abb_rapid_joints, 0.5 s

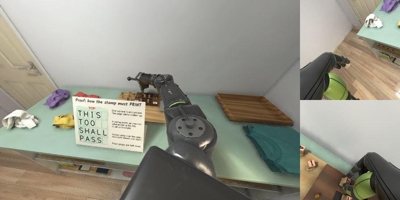R joints 76 60 -99 36 70 -49 62, 505 -716 69, 0 0 -100, 34 -94 0, 4, tips 15 33 124, 16 59 125, 7 45 63, -10 42 56, -22 41 51. L joints 90 52 -56 101 69 -97 41, 525 267 374, 0 0 -100, -100 0 0, 96, tips 15 12 123, 21 -106 124, 4 -106 125, -13 -107 122, -28 -104 102. Torso joints 459. Base. Head -60 40. Camera 66 -75 617, 38 -66 -65, -87 -50 0
T_ROB_R: MoveAbsJ [76.3,60.0,-99.3,36.0,69.7,-49.2,61.7], vmax, fine, tool0;
T_ROB_R: g_MoveTo 4.2;
T_ROB_R: Set_thumb [14.9,32.7,123.9];
T_ROB_R: Set_index [15.8,58.5,125.4];
T_ROB_R: Set_middle [6.5,45.2,62.6];
T_ROB_R: Set_ring [-9.6,42.2,56.0];
T_ROB_R: Set_little [-21.8,41.4,50.9];
T_ROB_L: MoveAbsJ [89.8,52.1,-55.9,100.7,69.1,-96.8,40.6], vmax, fine, tool0;
T_ROB_L: g_MoveTo 96.0;
T_ROB_L: Set_thumb [15.1,12.0,123.1];
T_ROB_L: Set_index [21.1,-105.7,124.2];
T_ROB_L: Set_middle [4.0,-106.2,125.3];
T_ROB_L: Set_ring [-12.5,-106.9,121.5];
T_ROB_L: Set_little [-28.1,-104.4,102.2];
Set_torso [458.9];
Set_base [0.0,0.0,0.0];
Set_head [-60.3,40.2];

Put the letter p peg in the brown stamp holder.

T_ROB_R: MoveAbsJ [74.7,58.8,-98.8,33.8,70.5,-48.1,61.1], vmax, fine, tool0;
T_ROB_R: g_MoveTo 0.0;
T_ROB_R: Set_thumb [16.0,44.3,120.3];
T_ROB_R: Set_index [17.7,46.5,121.4];
T_ROB_R: Set_middle [6.5,45.2,62.5];
T_ROB_R: Set_ring [-10.6,42.0,55.7];
T_ROB_R: Set_little [-21.5,41.5,50.8];
Set_base [0.1,0.1,0.0];
Set_head [-60.1,40.1];
